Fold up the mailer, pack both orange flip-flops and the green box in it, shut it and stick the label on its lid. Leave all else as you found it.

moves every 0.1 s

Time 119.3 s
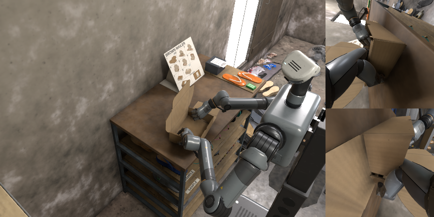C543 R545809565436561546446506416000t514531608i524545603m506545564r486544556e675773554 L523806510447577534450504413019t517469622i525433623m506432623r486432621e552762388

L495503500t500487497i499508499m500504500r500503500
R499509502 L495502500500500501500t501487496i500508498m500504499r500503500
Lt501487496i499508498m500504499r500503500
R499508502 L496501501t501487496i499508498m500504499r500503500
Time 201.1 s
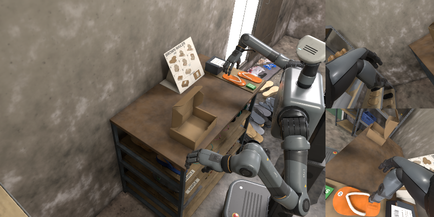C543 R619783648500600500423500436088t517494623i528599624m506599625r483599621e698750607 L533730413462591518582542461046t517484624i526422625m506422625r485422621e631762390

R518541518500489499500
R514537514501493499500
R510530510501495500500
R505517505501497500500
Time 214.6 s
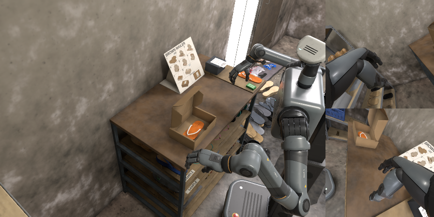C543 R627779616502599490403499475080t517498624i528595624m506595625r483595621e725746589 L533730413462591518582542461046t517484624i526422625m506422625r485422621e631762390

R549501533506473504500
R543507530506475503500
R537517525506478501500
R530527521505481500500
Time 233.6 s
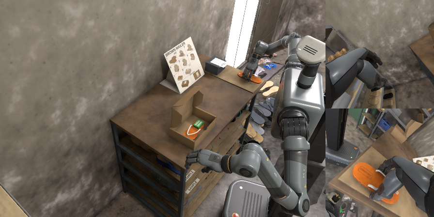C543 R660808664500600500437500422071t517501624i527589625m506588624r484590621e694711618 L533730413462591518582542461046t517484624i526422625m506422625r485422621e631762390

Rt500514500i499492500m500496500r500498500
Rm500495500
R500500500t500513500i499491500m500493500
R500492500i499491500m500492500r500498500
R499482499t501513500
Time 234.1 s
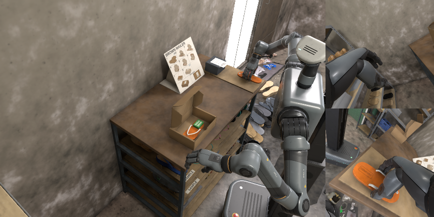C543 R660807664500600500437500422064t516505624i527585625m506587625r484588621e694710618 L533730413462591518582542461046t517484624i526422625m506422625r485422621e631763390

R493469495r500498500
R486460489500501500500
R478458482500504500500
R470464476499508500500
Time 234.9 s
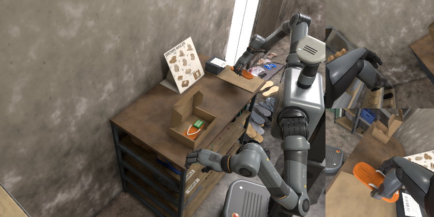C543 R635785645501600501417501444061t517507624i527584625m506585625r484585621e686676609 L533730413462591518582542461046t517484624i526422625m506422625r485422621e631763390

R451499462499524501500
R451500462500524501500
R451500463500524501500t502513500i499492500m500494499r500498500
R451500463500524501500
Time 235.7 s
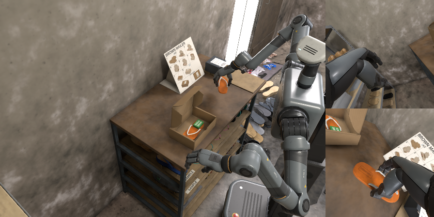C543 R595785610502600499401502513060t518507624i527583625m506584625r484584621e690684612 L533730413462591518582542461046t517484624i526422625m506422625r485422621e631762390

R464497452498517497500
R469498450498515494500e472568524
R479499444499514490500e457569518
R488499438500512487500
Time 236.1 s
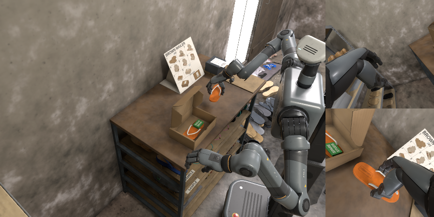C543 R582784587511599495408512536060t518507624i527583625m506584625r484584621e678712622 L533730413462591518582542461046t517484624i526422625m506422625r485422621e631762390

R496499436504510487500
R499498437507510491500
R493499442507509501500t500513499i500493499r500498500
R486501448506508510500e446533474
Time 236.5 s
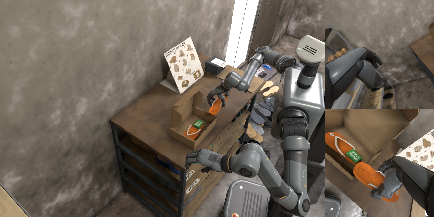C543 R580783563522598498416520550060t518507624i527583625m506584625r484584621e650736618 L533730413462591518582542461046t517484624i526422625m506422625r485422621e631762390

R478502455503506514500e456525474
R470502460500505515500e462521473
R465503462499504510500e462516470
R463504465499503504500e461511467
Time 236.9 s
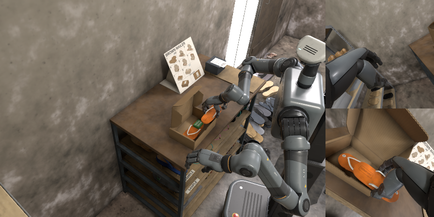C543 R569784543502600501419501558059t517508624i527583625m506584625r484584621e631745605 L533730413462591518582542461046t517484624i526422625m506422625r485422621e631762390

R460505473499502501500e466505470
R460506484500502500500e474500476
R464506496e483497485
R472506503499500500500e491496493
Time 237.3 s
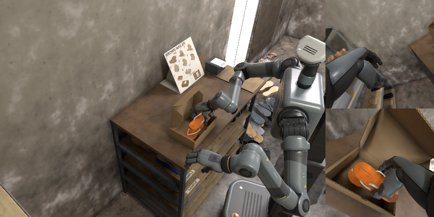C543 R549787532501600501421500561059t517508624i527583625m506584625r484584621e618746594 L533730413462591518582542461046t517484624i526422625m506422625r485422621e631762390

R484503505
hold
hold
hold
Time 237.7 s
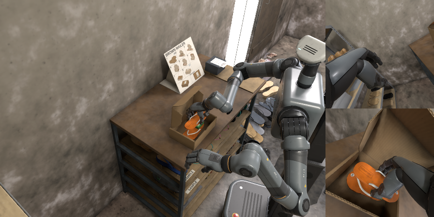C543 R545788534501600500421500561059t517508624i527583625m506584625r484584621e617745593 L533730413462591518582542461046t517484624i526422625m506422625r485422621e631762390

R500500501
hold
R498506501
R496517500
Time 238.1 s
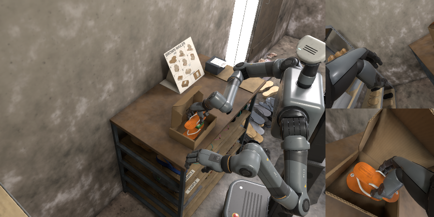C543 R545789534501600500421500561059t517508624i527583625m506584625r484584621e618746593 L533730413462591518582542461046t517484624i526422625m506422625r485422621e631762390

R495526499
R497530500
R499526500
R500518500
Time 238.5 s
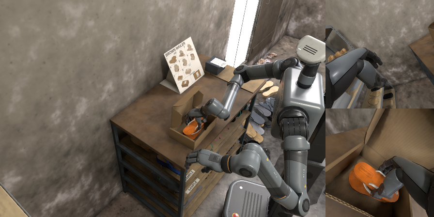C543 R543801534501600500421501561059t517508624i527583625m506584625r484584621e619750591 L533730413462591518582542461046t517484624i526422625m506422625r485422621e631762390

R500509500
hold
hold
hold
R500501501
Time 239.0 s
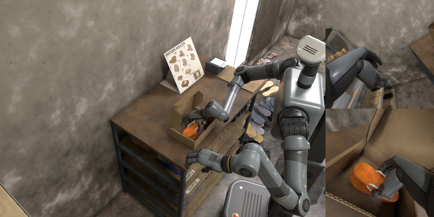C543 R543803533501600500421500561059t517508624i527583625m506584625r484584621e619751590 L533730413462591518582542461046t517484624i526422625m506422625r485422621e631762390

R500503501
R500505500
R500505500
R501499500
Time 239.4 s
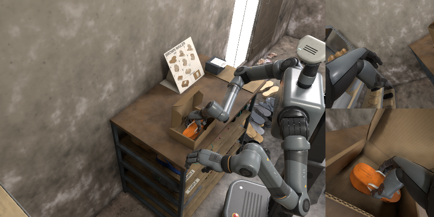C543 R543804534500600500421500561059t517508624i527582625m506583624r484584621e619751590 L533730413462591518582542461046t517484624i526422625m506422625r485422621e631762390

hold
hold
hold
hold
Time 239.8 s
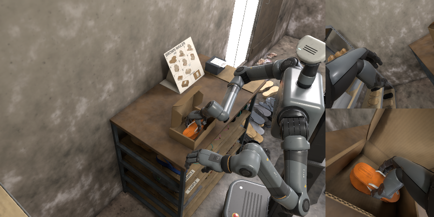C543 R543804534501600500421500561059t517508624i527582625m506583624r484584621e619751590 L533730413462591518582542461046t517484624i526422625m506422625r485422621e631762390

hold
Rt500507500i500497500m500497500r500499500 Lt500505500i500495500m500495500r500495500
Rt500501500i500499500m500499500r500499500 L500500500t500508500i501492500m500492500r499492500
Rt500499500i500501500m500501500r500501500
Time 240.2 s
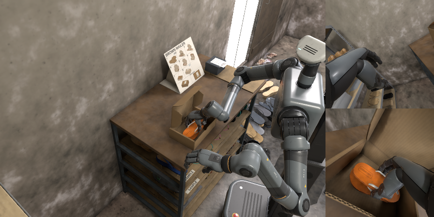C543 R543804534501600500421500561061t517506624i527583625m506584624r484584621e619751590 L533730413462591518582542461056t517489624i527416625m506416625r484416621e631762390

Rt500499500i500502500m500502500r500502500 L500500499
Rt500499500i500502500m500503500r500503500 Li500499500
Rt500498500i500503500m500503500r500503500 L500500500
Rt500493500i501510500m500508500r499509500
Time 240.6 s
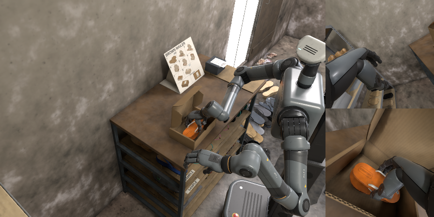C543 R543804534501600500421500561066t517504624i527586625m506587624r484587621e619751590 L533730413462591518582542461061t517492624i527414625m506414625r484414621e631762390

Rt500489500i501513500m500510500r499510500
Rt500492500i501509500
Rt500498500
hold
R500499500t500502500
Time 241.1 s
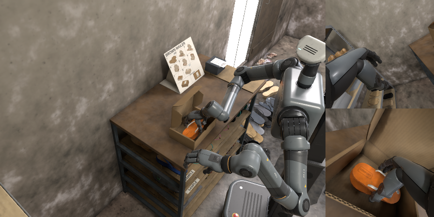C543 R543804534501600500421500561085t517496624i528597625m506597624r483597621e619751590 L533730413462591518582542461061t517492624i527414625m506414625r484414621e631762390

hold
hold
R500495500 L499499510499501499500
R501484500 L497499530498502497500
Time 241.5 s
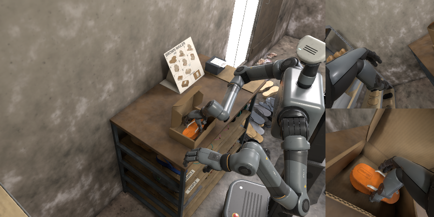C543 R543802533501600500421500561084t517497624i528597625m506597624r483597621e619751590 L532730416463591518582541460061t517492624i527414625m506414625r484414621e630762390

R506472499 L496498549497503496500
R515462497 L495497561497504495500
R529461496e503492510 L494497566497505495500
R545470496e510497514 L494497567497505495500e464463485
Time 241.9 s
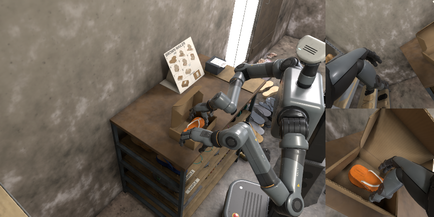C543 R553786532500600500421500561084t517497624i528597625m506597624r483597621e620748594 L530730443472595515582532453062t517492624i527414625m506414625r484414621e620754386

R553480506501500498500e520501519 L495496568497505495500e459455487
R552489526502500494500e530499527 L495497568497505494500e453451495
R545495539502500490500e535494531 L495497565497505495500
R534499540501499488500 L495498556498504496500
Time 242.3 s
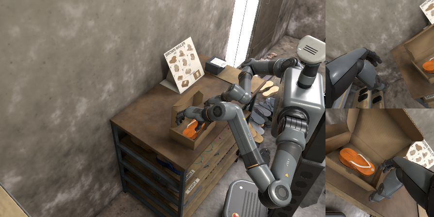C543 R574782544509600502421506561084t517497624i528597625m506597624r483597621e632747605 L529729472481598511581522445062t517492624i527414625m506414625r484414621e600732383

R527500537500499488500 L495498548498503496500e466452510
R519502537494498491500 L496498544499503497500e466467516
R507507542484495498500 L497499544499503498500e457501532
R498510546476493505500 L499500550499503497500e453517542
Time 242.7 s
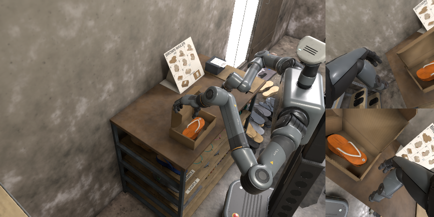C543 R580783558519598491419520555084t517497624i528597625m506597624r483597621e653740617 L527729488486599509580517442062t517492624i527414625m506414625r484414621e583721391

R490511543475491513500 L501501552499503498500
R485512537477489520500 L503504548499502499500
R483512533478488522500e549487498 L504505544
R482513531480486520500e530495497 L505506542
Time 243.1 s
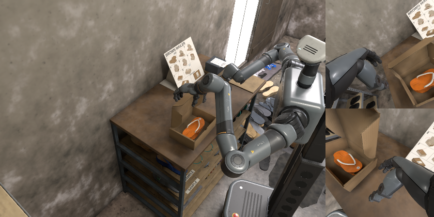C543 R574788574500591458407515533084t517497624i528597625m506597624r483597621e681729621 L528730510489599508579513440062t517492624i527414625m506414625r484414621e567724410

R480515531482487517500e507499499 L505507541
R476515528483489512500e490512499 L504507538
R474514522484490509500e481534494 L504507535
R472513508487491507500e476545489 L504507535
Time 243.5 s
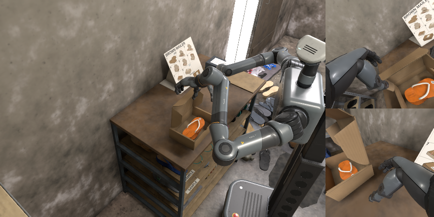C543 R563795586493574433401502512084t517497624i528597625m506597624r483597621e679735619 L531734529489599508579514440062t517492624i527414625m506414625r484414621e560726425

R469514487492494504500 L506507540
R468514472497497501500 L507507546
R471513468 L507508548
R479510470 L507508546
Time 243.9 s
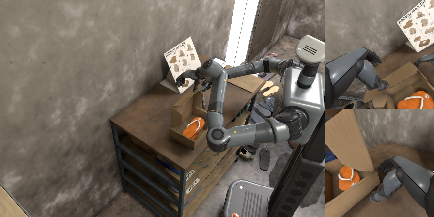C543 R550801574495571429400501507084t517497624i528597625m506597624r483597621e665749614 L533738549489599508579513440062t517492624i527414625m506414625r484414621e557726443

R492506476 L506507541
R500502484500501501500 L505505530
R502500492 L503502514
hold
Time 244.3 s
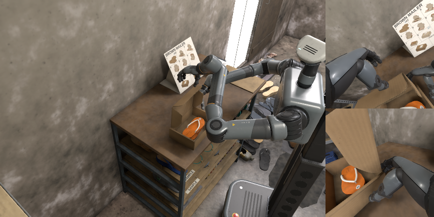C543 R549802569494570429400500508084t517497624i528597625m506597624r483597621e663751613 L535739560489599508579514440062t517492624i527414625m506414625r484414621e557726455

hold
hold
L500500500
hold
